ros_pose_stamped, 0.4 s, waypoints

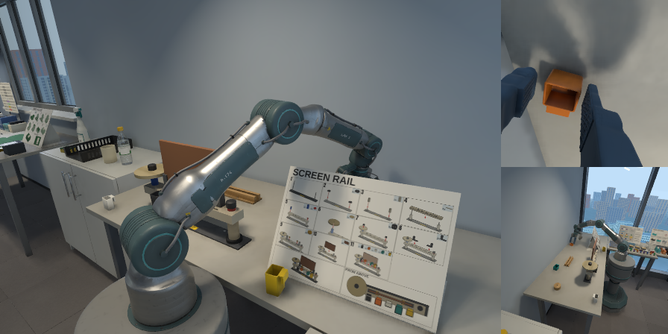R 735 22 42, -1 26 -97, -100 -1 1, 55. Base. Camera -145 -645 588, 54 77 -34, 80 -59 -7
pose: {position: {x: 0.7352, y: 0.0215, z: 0.0418}, orientation: {x: -0.705, y: 0.696, z: 0.096, w: 0.091}}
gripper: {position: 0.0554}
base: {forward: 0.0000, left: 0.0000, turn_left: 0.000}

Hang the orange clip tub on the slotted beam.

pose: {position: {x: 0.7385, y: 0.0269, z: 0.0225}, orientation: {x: -0.705, y: 0.697, z: 0.095, w: 0.091}}
base: {forward: 0.0000, left: -0.0002, turn_left: 0.000}
